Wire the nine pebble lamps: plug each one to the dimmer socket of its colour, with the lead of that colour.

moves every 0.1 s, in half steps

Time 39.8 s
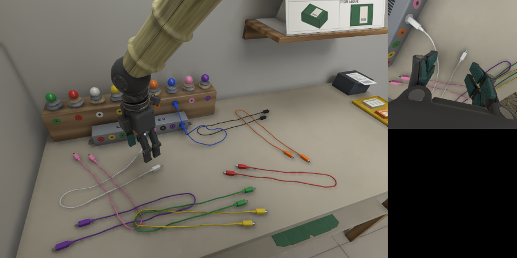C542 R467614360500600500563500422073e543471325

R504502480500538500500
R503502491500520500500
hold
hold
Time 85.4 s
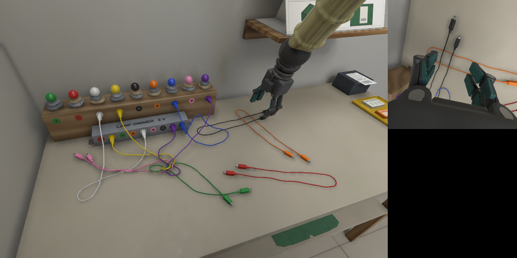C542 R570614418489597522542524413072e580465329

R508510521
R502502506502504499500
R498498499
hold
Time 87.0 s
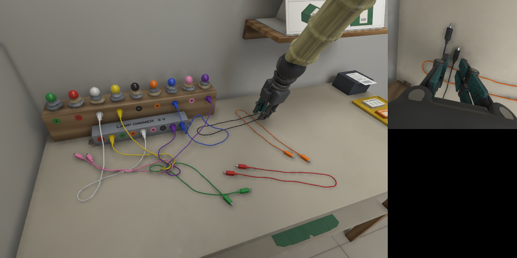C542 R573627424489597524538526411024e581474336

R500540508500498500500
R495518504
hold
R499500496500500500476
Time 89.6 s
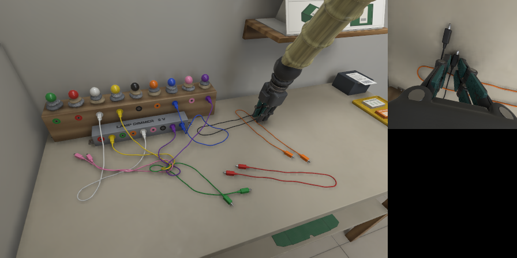C542 R574631426489598516538519410019e581481341

hold
hold
R499500498
R499502498502500499481
hold
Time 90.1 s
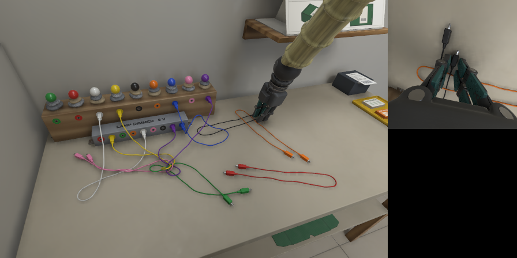C542 R574631426489598516538519410019e581481341

hold
hold
hold
hold
R507480475
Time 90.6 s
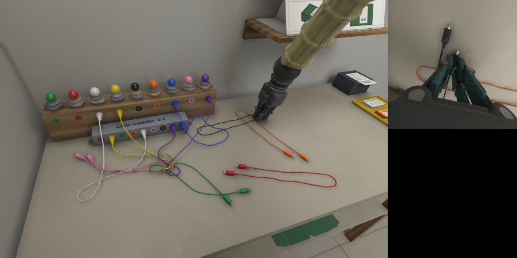C542 R574631426489598516539519410011e580481341

R510454451500498500500
R485426442499486498500
R449412442497474497500e485430444
R412414449494462495500
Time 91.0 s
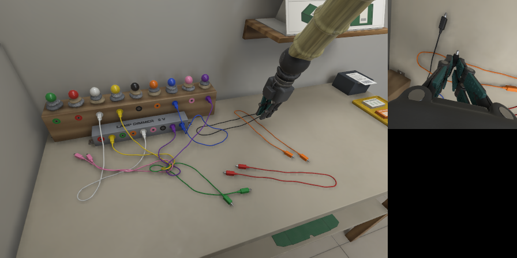C542 R571618415488598515547519414011e581468331

R393428457494454495500
R381452471494450495500
R370476483494446495500
R368496492494444493500
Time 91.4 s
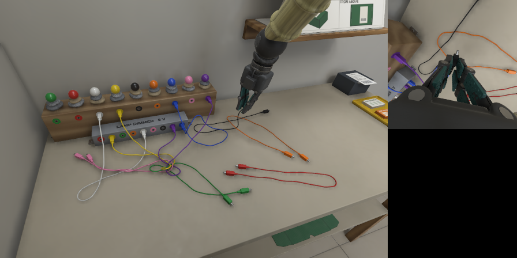C542 R546607408489599507576513436011e570462325

R365500488494444495500
R366496471496444495500
R374494456498446494500
R377496451500446494500
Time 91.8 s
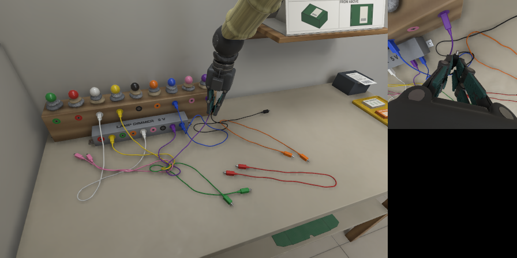C542 R518607403492600500596507472011e556465324

R377500453498446494500e445510491
R377502453498446494500
R380504455500446494500
R392518459503452495500
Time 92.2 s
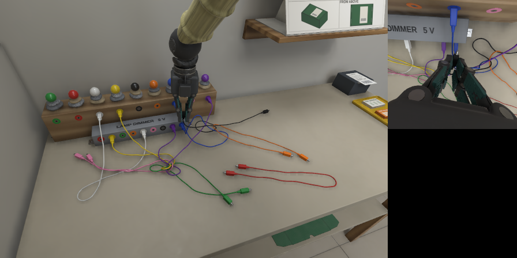C542 R492607393498600498599502512011e542468322

R410534464501460498500
R448554480500476500500
R484564496
R502562501
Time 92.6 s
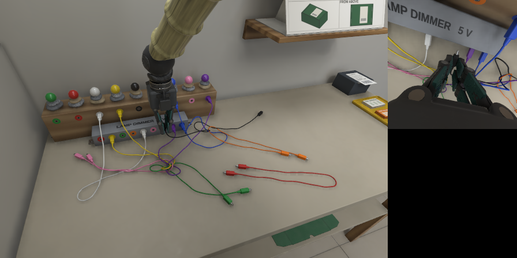C542 R479618388501600499595500531011e532475323

R502548501
R500526500
hold
hold
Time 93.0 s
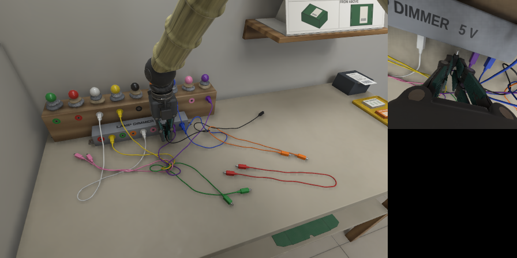C542 R479625388500600499595500531011e531479326

hold
hold
hold
hold
R502500499
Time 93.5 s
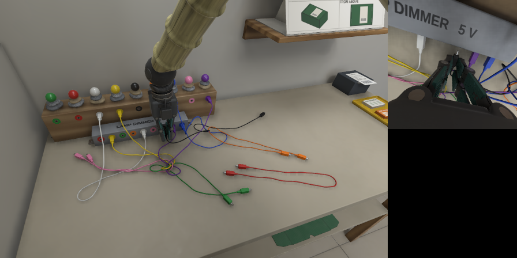C542 R479625388500600499595500531011e531479326

hold
hold
hold
R499498502
R497496505
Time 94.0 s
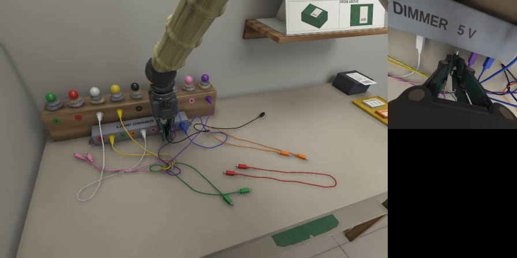C542 R479625389500600499595500531011e531479326

R495498510
R494498514
R493500517502500499500
R493500519504500501500
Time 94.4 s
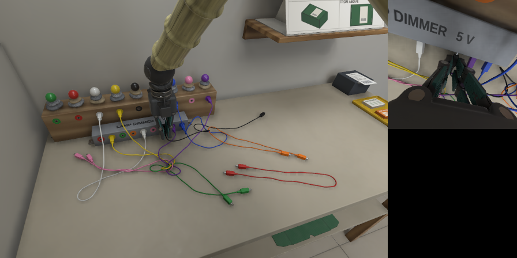C542 R478625391501600498595500531011e531481327

R494498521
R494496521
hold
hold
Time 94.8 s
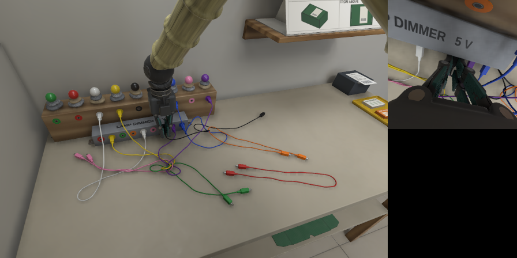C542 R478625393501600498595500531011e530482328

R497498511
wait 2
R498498507
R501498502504500501511
hold
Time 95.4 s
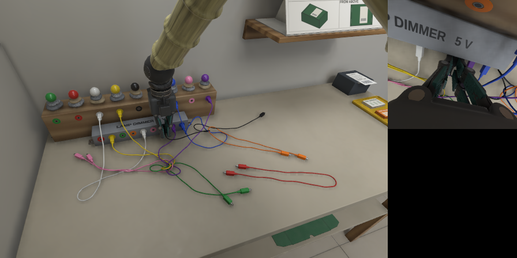C542 R478625393500600499595500531015e530482327

hold
hold
R499494496
R501478496
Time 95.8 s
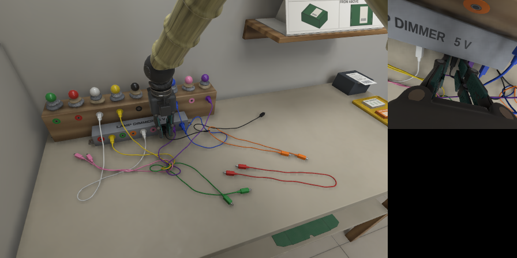C542 R478624393500600500595500531022e530481327

R503456495
R510430497498504501500
R523416501499508502510e545450482
R563438515499520504500e565456495
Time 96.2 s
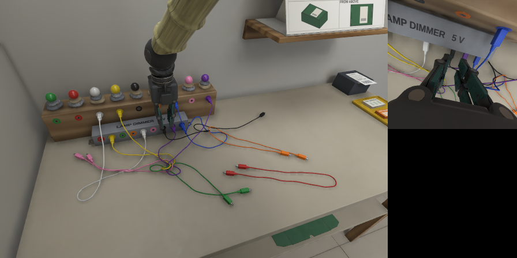C542 R480611393499600500596501528023e536473323

R602474528498534507518
R622496537498542509500
R624500536498542509508
R623498534500542508500
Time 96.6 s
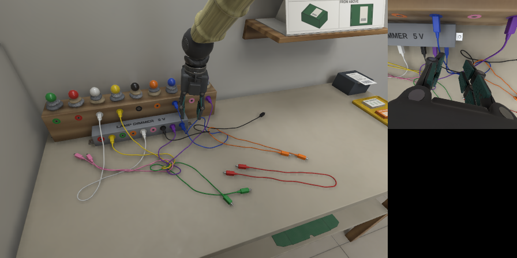C542 R504608399493600500600507501049e553467326

R623496534501540510509
R623498534501540510500
R625500534502542508507
R625500527504542505500
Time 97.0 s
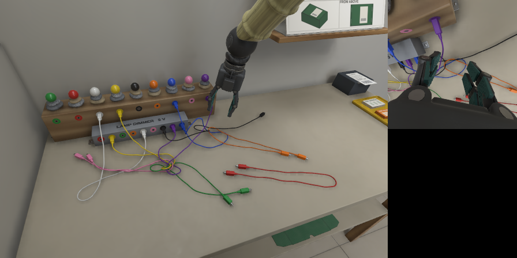C542 R531608407486599504594515470066e571465328

R625500519504542507505
R627506514504540507500
R627516518506540507500
R618524531506540507500
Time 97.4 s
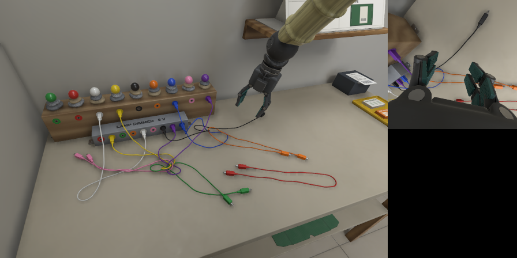C542 R559610411482598512580521444071e588464327

R601528545506536505500
R576524544505528503500
R548518536504518501500
R521508521502510499500
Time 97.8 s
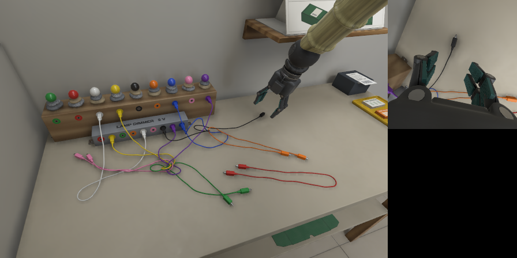C542 R576615421482597518565526429071e597469331

hold
hold
hold
hold
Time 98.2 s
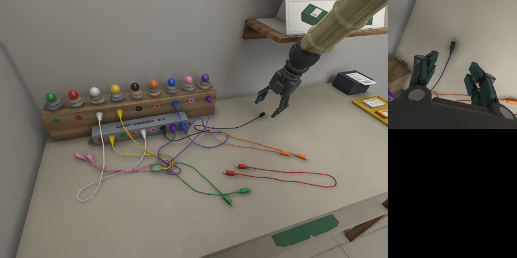C542 R576616421483597519564526428071e596469331

hold
R505520509500498500460e517518514
R506540519500496500460e520536525
R500556527500496500460e511550536
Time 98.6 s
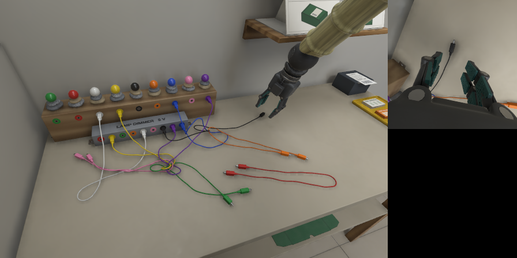C542 R577620423482597519565526429042e598473334

R495560531500496500478e499556540
R488552524499496498500
R488538514496498495500
R491518505
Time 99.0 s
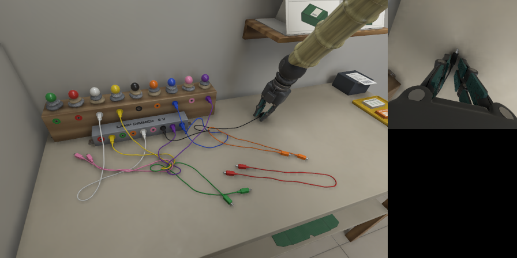C542 R575631429484597516568523430021e595483342

hold
R498502499501500502479
hold
hold
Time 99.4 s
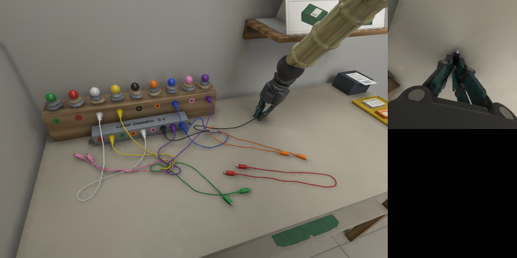C542 R575631429484597516568523430011e594484342

hold
hold
hold
R510484472
R515462445
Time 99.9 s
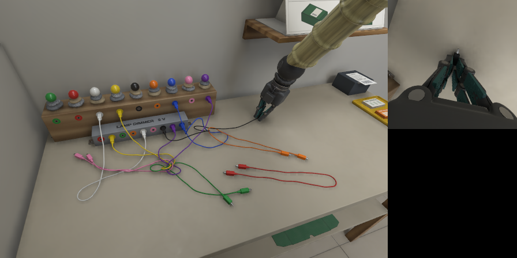C542 R576631427484597516568523430011e595482341

R495432435499494498500
R465414438499486496500
R428422440496478495500
R402436446494472493500
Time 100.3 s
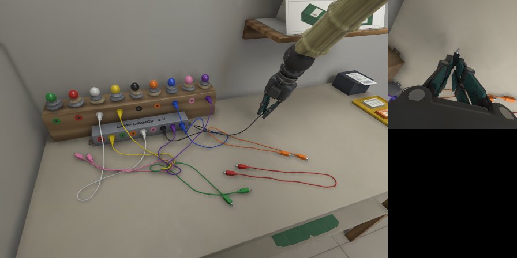C542 R570617415484598514574522436011e592467330

R384450468496470493500
R374464492496468495500
R371480507494468495500
R374494513495468497500
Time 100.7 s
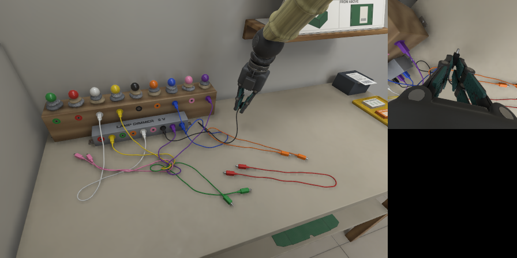C542 R543607410487599507588515455011e575464327

R378502505497468497500e436522511
R376494489499468496500e434516503
R377488472500468494500e431510493
R378490461500468494500e430508490
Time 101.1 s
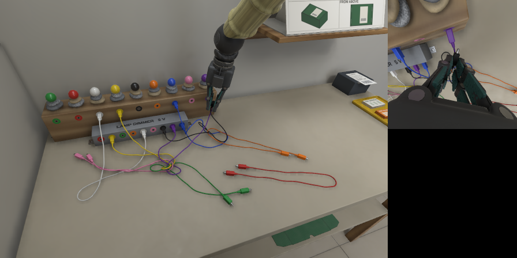C542 R517607409489599502597511477011e560467328

R382494460498468494500
R387496465498468494500
R388498467499470496500
R384496462501468496500
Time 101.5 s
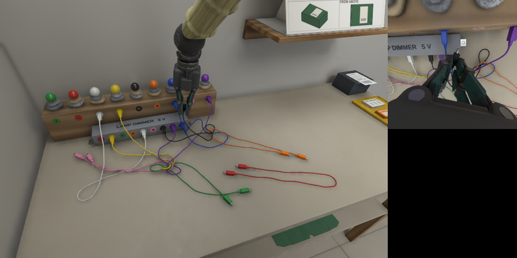C542 R492606401494600500600506500011e544470325

R382492460500468494500
R385496464500468494500
R389504473501470496500
R401512484501474498500
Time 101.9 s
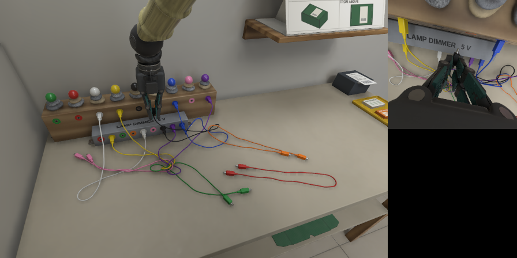C542 R467606394499600499597501524011e528475321

R434522501501484498500
R469526516
R492518515
hold
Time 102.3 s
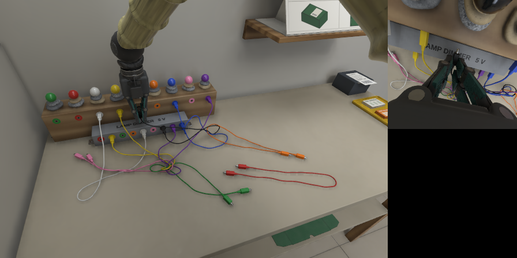C542 R458610395501600500595500531011e521482322

R500498500501500502500
hold
hold
R500500508498500499500
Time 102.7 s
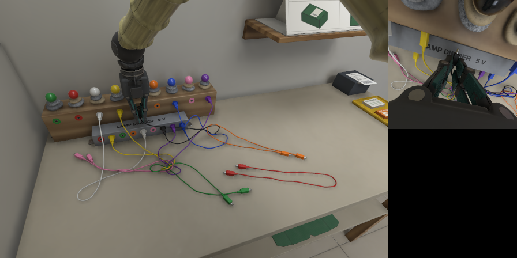C542 R458610395500600500595500531011e522482322

R498498515
R495498518498500499500
R494500516
R493500517
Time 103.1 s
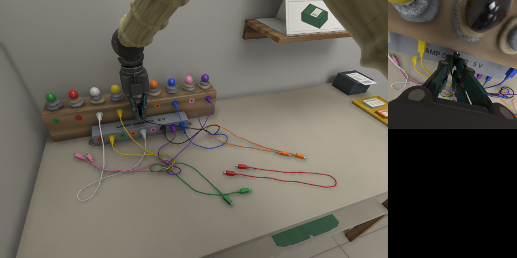C542 R457610399501600497595500531011e521486325

R492500521504500501500
R492502523
R493502519
R494502516503500503500
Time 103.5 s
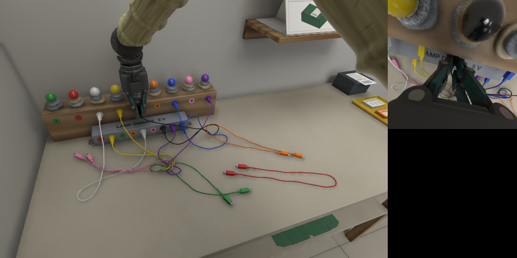C542 R457610400501600498595499531011e521488325

hold
hold
R498502507
R500502500504500501517
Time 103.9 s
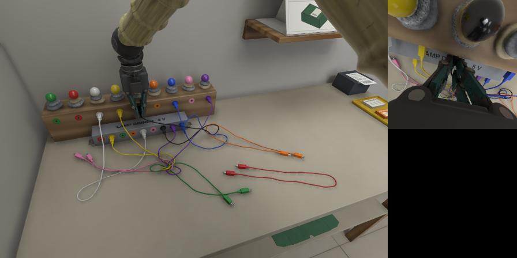C542 R457610400500600498595500531011e521487325

hold
hold
hold
R501496496
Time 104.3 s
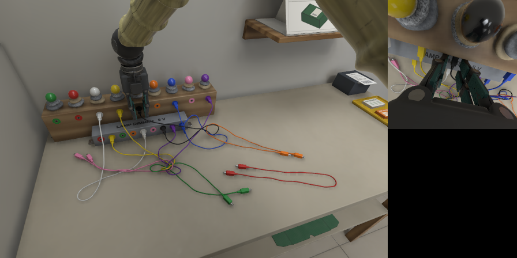C542 R457610401500600499595500531028e521486325

R502480493
R509462489501502502500
R540458473502510501500
R576468461502522499507e546430474
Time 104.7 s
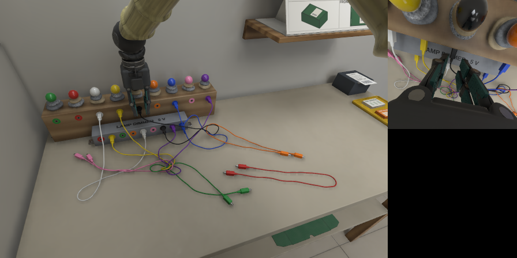C542 R460605398500600500596500528028e524479322

R602486465500540500500e547436475
R619504479498558501510e539450478
R625514485498568499500e532460480
R624514488499568498505e528464483
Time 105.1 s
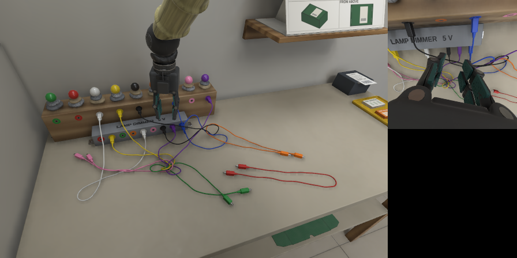C542 R485604392499600500599501489040e533467317

R623512486499568498500
R625512484499568498504
R623512486499568498500
R623512486499566498505
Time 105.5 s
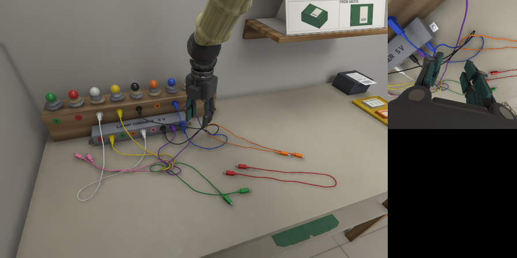C542 R511607389499600500581501442050e539461314

R623512486499566498500
R623512486499568498505
R623512486499568498500
R623512486501566498505
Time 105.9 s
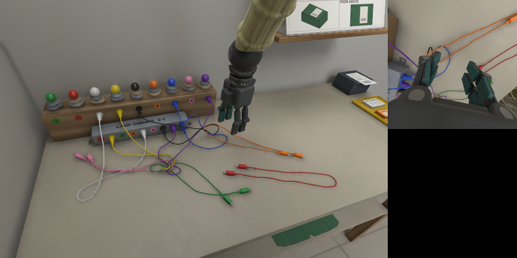C542 R538610387499600500543500410060e545458313

R621512487501566498500
R621512485499566498504
R619512485499566498500
R611512488500560500500e536504514
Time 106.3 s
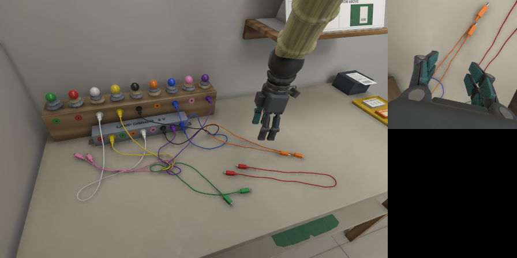C542 R564613384499600500494500400070e552457316

R585510491500546500500e529504514
R557506494499530498500e516504510
R526500496501514498500
R508498498501504498503
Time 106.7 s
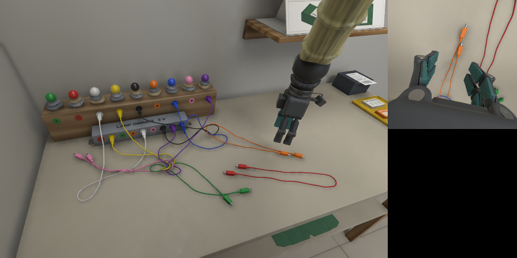C542 R578615382499600500469500405070e557458318

R499498498
hold
hold
hold
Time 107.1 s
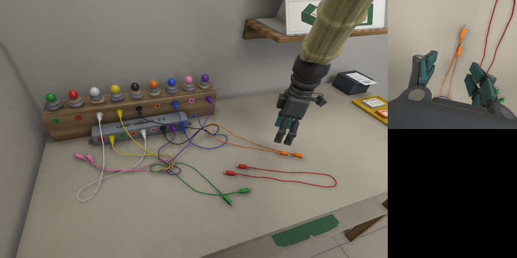C542 R578615382500600500469500405073e556458318

hold
R500514492500498500460
R499534484500494500460
R501556475500490500460
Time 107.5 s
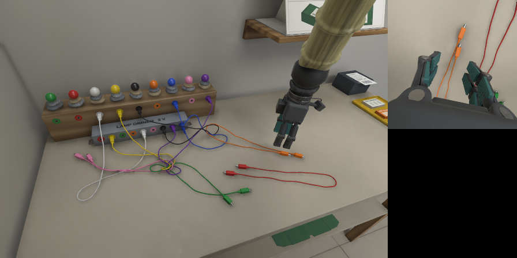C542 R578620380500600500472500404050e558459319

R503568474500490500463
R501560481
R500542492500498500500
R499522498
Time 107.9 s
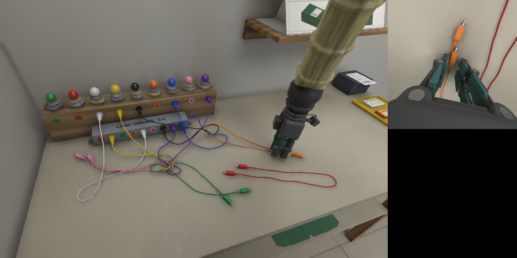C542 R578631377500600500476500403025e561465326

hold
hold
R500500500500500500476
hold
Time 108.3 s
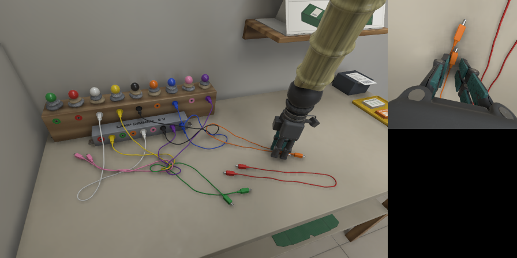C542 R578632377500600500476500403021e562466327

hold
hold
hold
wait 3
R499478498
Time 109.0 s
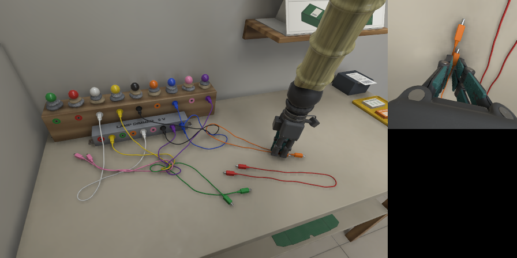C542 R578632377500600500476500403011e562466327

R494456500500498500500
R468436499500484500500
R437430498500470500500
R404448500500456500500
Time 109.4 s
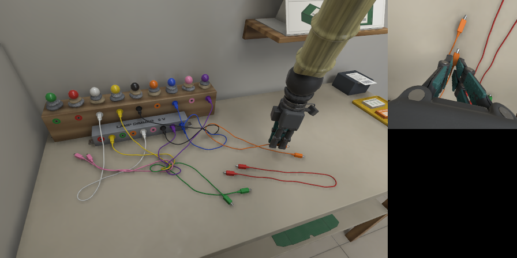C542 R572620377500600500487500401011e557458318

R384476501500444500500
R376490504498438501500
R376492504498438501500
R375490500501440502500
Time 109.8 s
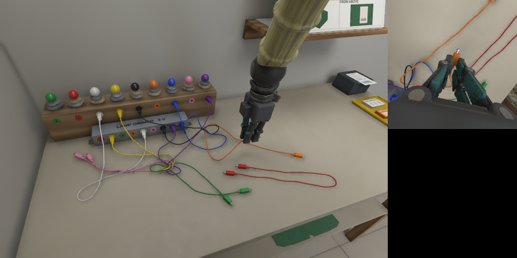C542 R546616378500600500530500405011e546457313

R375488500501438502500e472502490
R375488500499438502500e473506493
R375490502499438502500e472510496
R375492502501440502500e472514498
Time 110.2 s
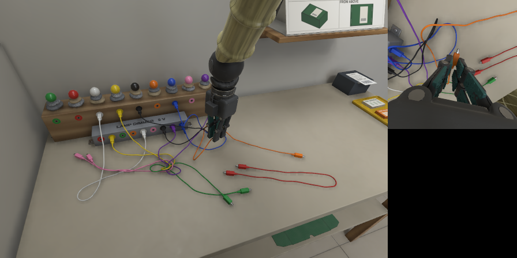C542 R519614378500600500570500429011e538459310

R375490502500440500500e471516502
R373488502500438500500e470518505
R375490502501440502500e471522507
R377492501499440502500
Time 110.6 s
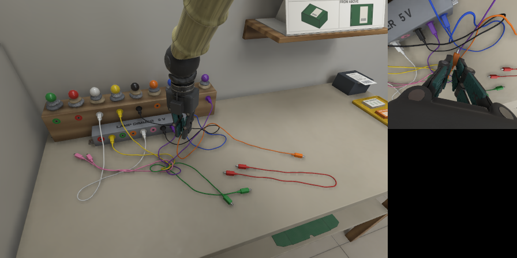C542 R492611378501600500594499467011e531463311

R375490502499438502500
R375490502501438502500
R379492501501442502500
R394508501501450502500
